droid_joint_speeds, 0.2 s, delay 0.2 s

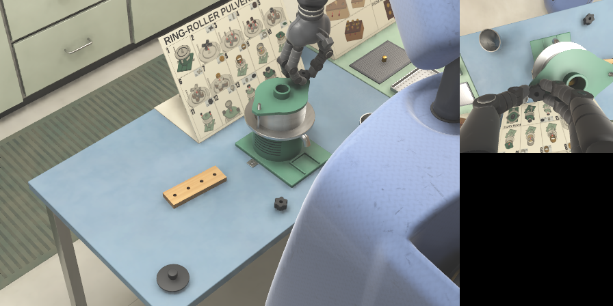R joints 99 54 -113 104 -75 1 57, 725 -399 212, 0 -1 -100, 13 99 -1, 19, tips 0 -23 176, 15 15 177, -15 23 178. Torso joints 824. Base. Camera -312 582 1360, 57 -41 -71, -58 -82 1

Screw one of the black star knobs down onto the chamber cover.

[-0.20, 0.02, 0.20, -0.05, -0.06, -0.06, 1.78, 0.97, 0.000, 0.000, 0.000, 0.000, 0.000, 0.000, 0.000, 0.000, 0.000, 0.037, 0.000, 0.000, 0.00]
